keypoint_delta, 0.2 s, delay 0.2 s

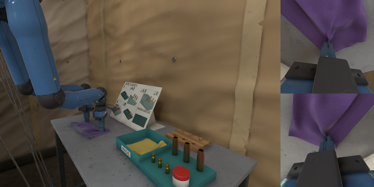R -231 383 891, 0 100 1, 6 -1 100, 2. L -375 384 1050, 0 100 0, -100 0 5, 3. Base. Camera 399, 0 18 98, 100 0 0

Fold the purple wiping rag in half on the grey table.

R507500500497501458502501538 L500501507460499502540499498 B500500500
